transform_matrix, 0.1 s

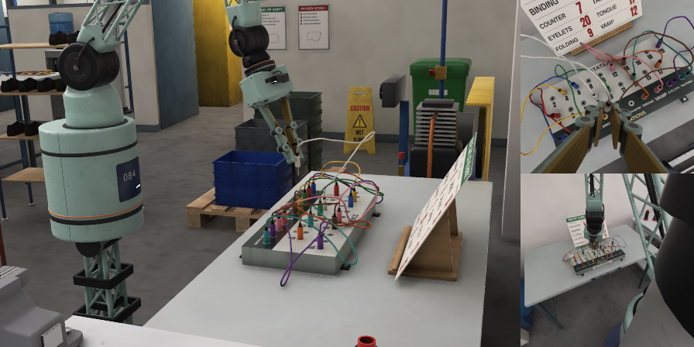R 658 24 216, 39 -8 -92, -55 -82 -15, 13. Base. Camera 1190 -1620 633, -35 90 -26, 94 35 -4
matrix: 0.743 -0.547 0.386 0.658 -0.562 -0.823 -0.084 0.024 0.363 -0.154 -0.919 0.216; gripper: 0.013
base: 0.000 0.000 0.000

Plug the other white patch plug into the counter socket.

matrix: 0.739 -0.511 0.438 0.654 -0.483 -0.856 -0.184 -0.025 0.469 -0.075 -0.880 0.196; gripper: 0.000
